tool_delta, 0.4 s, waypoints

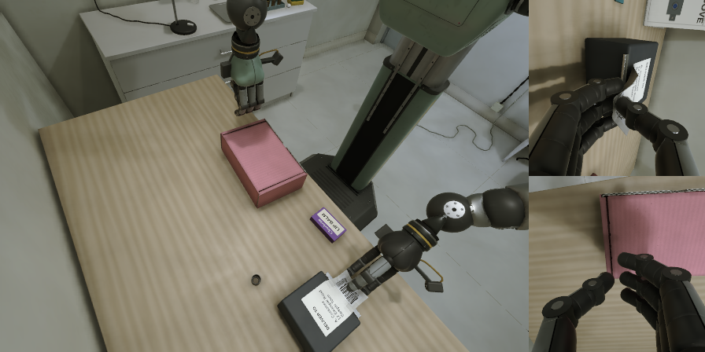R -12 449 530, 0 100 1, 52 1 -85, 5, tips 0 -12 145, 23 10 146, 0 11 147, -23 10 146. L 239 539 110, -68 57 -46, -47 -82 -32, 0, tips 0 7 144, 23 -2 145, 0 -6 147, -23 -2 145. Base. Camera 625, 8 82 56, 100 -10 0

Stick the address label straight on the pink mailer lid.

R502500499500500500501t500500501i500500500m500500500r500500500 L494520453500497502500t500494497i500500500m500509496r500501500 B500500500
